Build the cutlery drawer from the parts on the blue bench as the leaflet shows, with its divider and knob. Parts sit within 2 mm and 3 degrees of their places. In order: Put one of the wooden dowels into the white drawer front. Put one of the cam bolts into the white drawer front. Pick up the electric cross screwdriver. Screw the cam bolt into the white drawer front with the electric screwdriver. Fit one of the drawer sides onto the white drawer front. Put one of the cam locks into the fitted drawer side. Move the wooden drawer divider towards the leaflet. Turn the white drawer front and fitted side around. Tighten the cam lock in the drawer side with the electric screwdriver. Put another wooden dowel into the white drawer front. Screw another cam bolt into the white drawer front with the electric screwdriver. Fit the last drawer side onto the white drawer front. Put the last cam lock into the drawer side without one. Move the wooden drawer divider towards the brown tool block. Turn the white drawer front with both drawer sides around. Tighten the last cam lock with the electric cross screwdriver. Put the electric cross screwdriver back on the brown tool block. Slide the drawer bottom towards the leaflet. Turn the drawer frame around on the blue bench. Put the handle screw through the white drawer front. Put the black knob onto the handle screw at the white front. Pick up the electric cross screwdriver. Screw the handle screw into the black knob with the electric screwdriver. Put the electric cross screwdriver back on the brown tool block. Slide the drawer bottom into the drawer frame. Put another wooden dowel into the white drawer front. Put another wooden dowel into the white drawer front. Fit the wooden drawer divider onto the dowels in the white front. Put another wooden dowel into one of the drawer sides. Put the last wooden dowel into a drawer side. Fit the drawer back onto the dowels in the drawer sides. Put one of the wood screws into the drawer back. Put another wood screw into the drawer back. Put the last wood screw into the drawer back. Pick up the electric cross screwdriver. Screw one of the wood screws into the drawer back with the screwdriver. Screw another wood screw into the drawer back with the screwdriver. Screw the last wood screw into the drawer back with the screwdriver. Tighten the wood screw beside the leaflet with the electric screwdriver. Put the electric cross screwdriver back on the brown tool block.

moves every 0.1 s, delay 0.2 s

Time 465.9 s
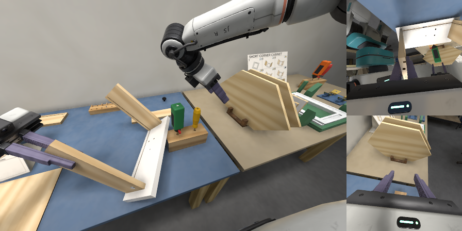C540 R545562350567570525535500406071e564492299 L441571286588547491511499599015e366545219

L493513500
L486519501
L481525501
L480529501
L481530501
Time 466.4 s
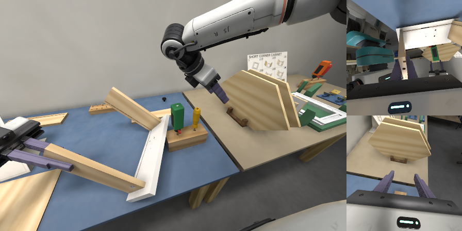C540 R545562350567570525535500406071e564493299 L435576287591540491511499599015e366548219

L481531502
L483531501e500500502
L484530501e500500503
L485530501e501504504
L486530501
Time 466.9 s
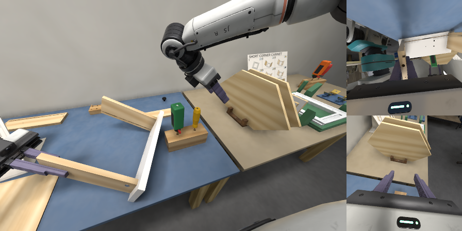C540 R545562350567570525535500406071e564492299 L425588288591540491510499599014e366550220

L487531500
L490527500
L493522500
L495519499
L496518499
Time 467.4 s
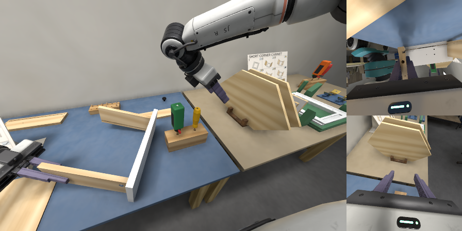C540 R545562350567570525535500406071e564492299 L418600289591540491510499599015e367555223

L497518499
L497518500
L497518500
L497517500
L497517500
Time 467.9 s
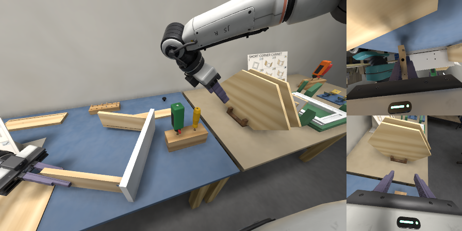C540 R545562350567570525535500406071e564492299 L416607289591540491510499599014e368558225

L497518500
L498517499
L497516499
L497516499
hold
